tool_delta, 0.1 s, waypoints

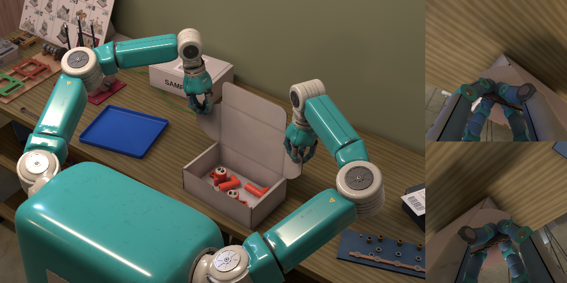R 209 1099 1238, -2 99 10, -53 8 -84, 2, tips 0 -7 124, 11 0 127, 0 9 124, -15 0 126. L -45 1098 1447, 13 99 0, 73 -9 68, 1, tips 0 7 123, 10 0 126, 0 -8 123, -12 0 125. Base. Camera 1296, -1 64 76, 100 1 0

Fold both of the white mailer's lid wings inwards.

R494506501504499517499t500501499i493500497m500500498r509500498 L493492500497498483499t500488492i476500484m500518489r523500486 B500500500
